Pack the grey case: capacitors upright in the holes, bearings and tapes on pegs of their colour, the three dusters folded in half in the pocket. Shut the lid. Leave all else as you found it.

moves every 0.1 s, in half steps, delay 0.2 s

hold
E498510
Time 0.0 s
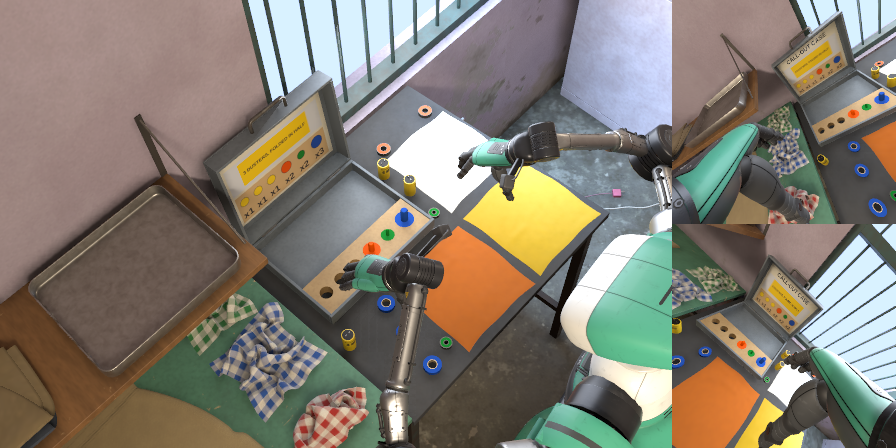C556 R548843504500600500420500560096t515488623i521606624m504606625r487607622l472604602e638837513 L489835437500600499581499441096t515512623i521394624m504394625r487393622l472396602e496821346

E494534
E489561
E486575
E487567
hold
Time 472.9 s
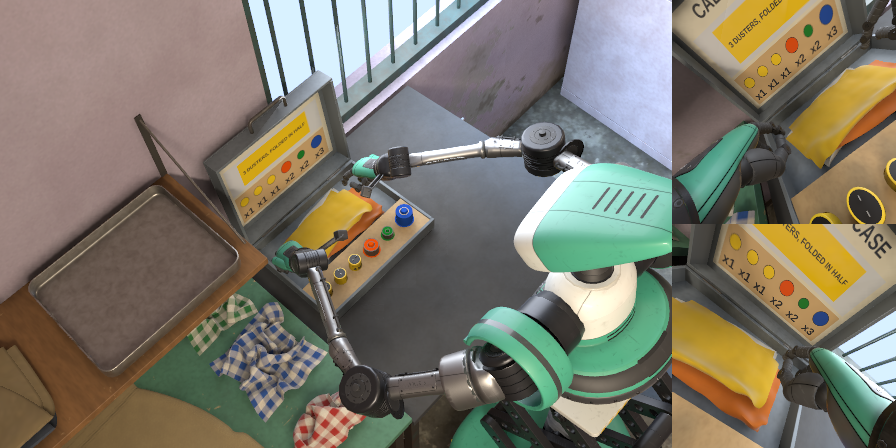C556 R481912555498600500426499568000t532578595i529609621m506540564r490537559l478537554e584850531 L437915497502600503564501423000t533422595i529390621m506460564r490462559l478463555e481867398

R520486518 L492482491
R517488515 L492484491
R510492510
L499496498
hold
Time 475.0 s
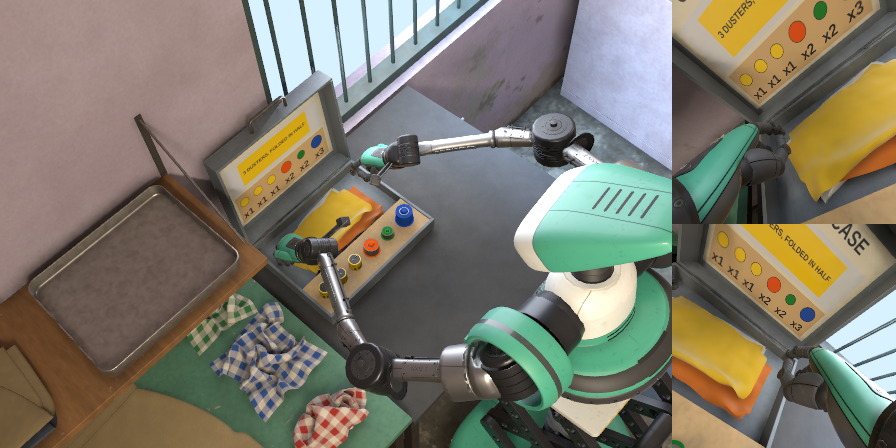C556 R486909559499600500426499568000t532578595i529609621m506540564r490537559l478537554e589849535 L435925509494600501575506435000t533422595i529390621m506460564r490462559l478463555e485870412

L500512503
L501504502
hold
hold
hold
L500502500
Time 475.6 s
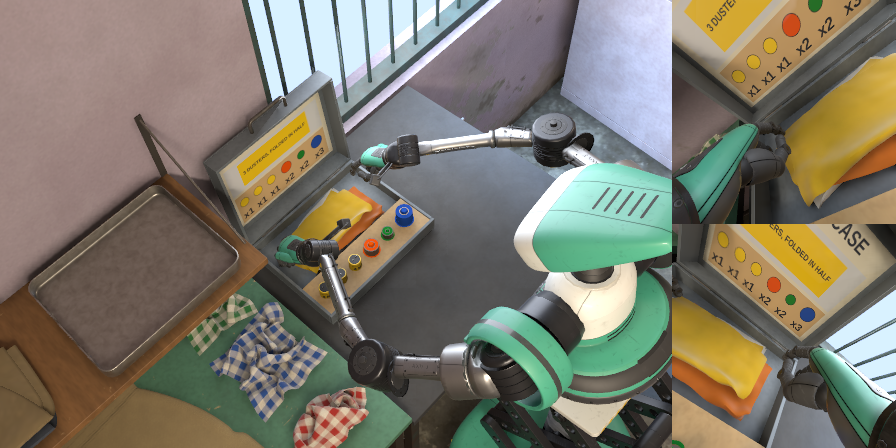C556 R486909559499600500426499568000t532578595i529609621m506540564r490537559l478537554e589849535 L435928510494600501575506435000t533422595i529390621m506460564r490462559l478463555e486871413

L500504500
L500506500
L499506498
L500506500
L500504500
L500504500
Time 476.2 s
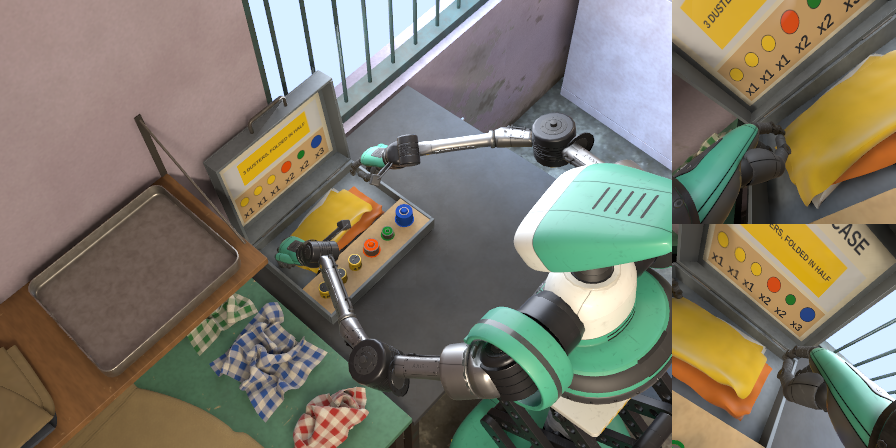C556 R486909559499600500426499568000t532578595i529609621m506540564r490537559l478537554e589849535 L435930510494600501575506435000t533422595i529390621m506460564r490462559l478463555e486871414

L498504501
L498506501
L500506500
L500506500
L500500500
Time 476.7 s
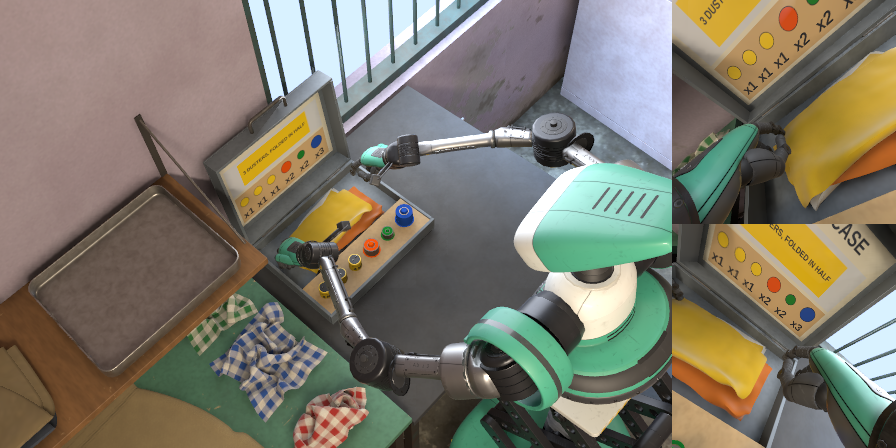C556 R486909559499600500426499568000t532578595i529609621m506540564r490537559l478537554e589849535 L434931510494600502575506435000t533422595i529390621m506460564r490462559l478463555e487871414

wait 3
Li500501501
hold
Li500502501
hold
L502504499i500502500
hold
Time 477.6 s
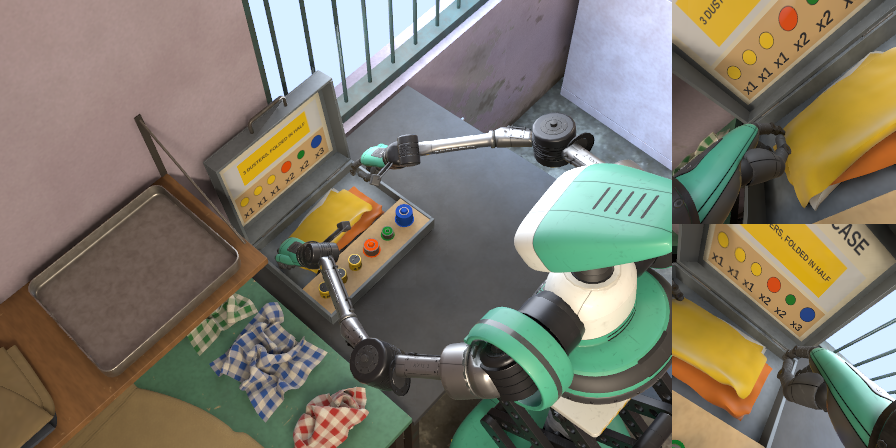C556 R486909559499600500426499568000t532578595i529609621m506540564r490537559l478537554e589849535 L434931510494600502575506435000t533422595i529390622m506460564r490462559l478463555e487872415

L500504500
L500504500
L500504500i500503501
L500506500
hold
hold
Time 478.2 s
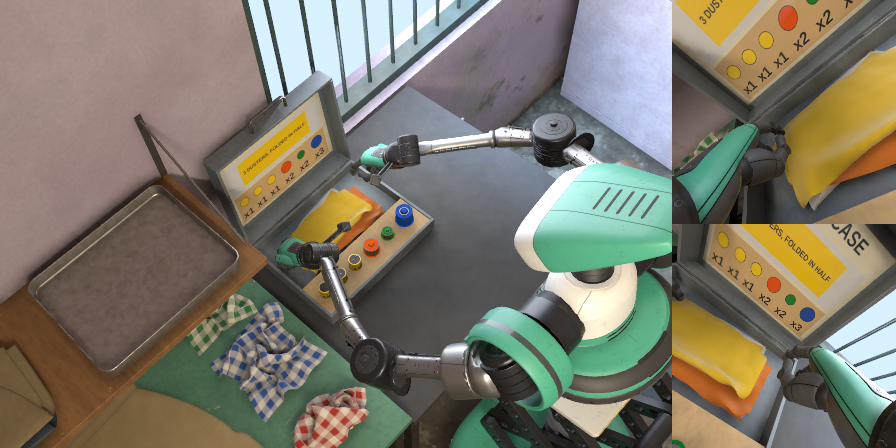C556 R486909559499600500426499568000t532578595i529609621m506540564r490537559l478537554e589849535 L434931510493600502575507435000t533422595i529390621m506460564r490462559l478463555e487872415

hold
L499506498
L496506495
L495506494i500503502
L495506494i499503502
L494506492
L494508489i497502501
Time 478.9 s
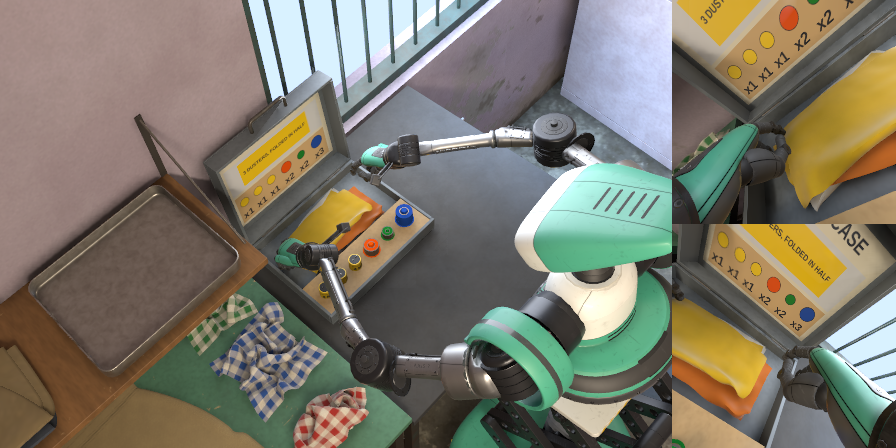C556 R486909559498600500426499568000t532578595i529609621m506540564r490537559l478537554e589849535 L434931510493600503575507434000t533422595i530390622m506460564r490462559l478463555e487872414

L493508488
L491506489
L492506491i497504501
L493506488
L493506488
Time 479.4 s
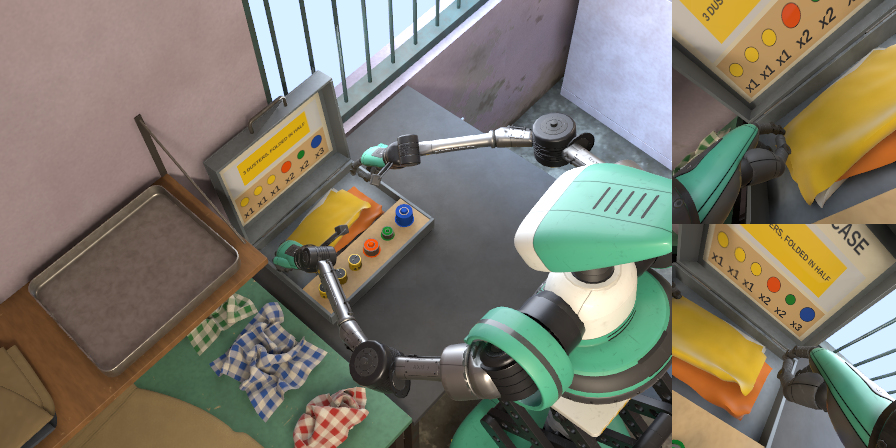C556 R486909559499600500426499568000t532578595i529609621m506540564r490537559l478537554e589849535 L433932508493600503575507434000t533422595i530389621m506460564r490462559l478463555e486872413

L494506489i497505502
L496506488i496505502
L496508488
L496508488i496506502
L496508485
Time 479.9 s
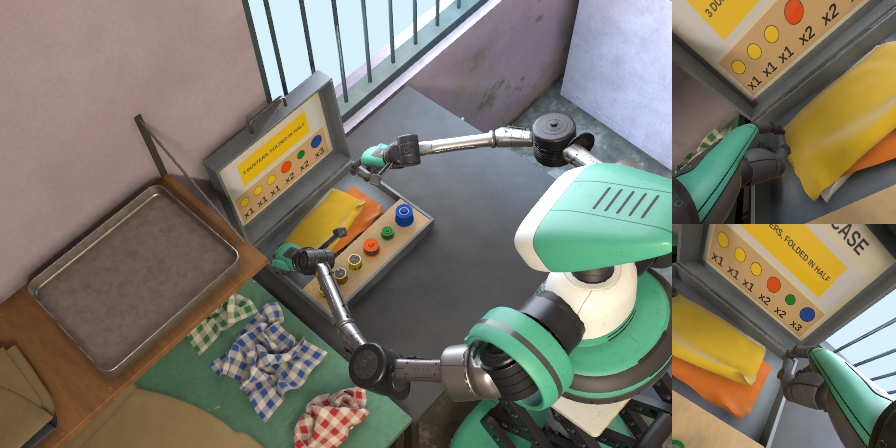C556 R486909559499600500426499568000t532578595i529609621m506540564r490537559l478537554e589849535 L432932507493600503575507434000t533422595i529389621m506460564r490462559l478463555e486872412

L496508485i497507502
hold
L496510488i499506502
Li500505502
hold
Li500505502
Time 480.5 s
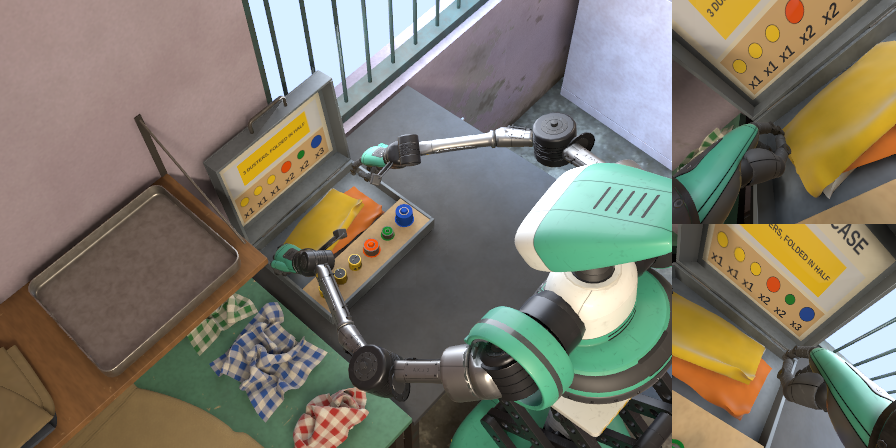C556 R486909559498600500426499568000t532578595i529609621m506540564r490537559l478537554e589849535 L432931506492600502575507434000t533422595i528390621m506460564r490462558l478463555e486872411

L495508491i500505502
L496498493
L499486493
L502474496
L503464500i500501500
L504460499i501496499
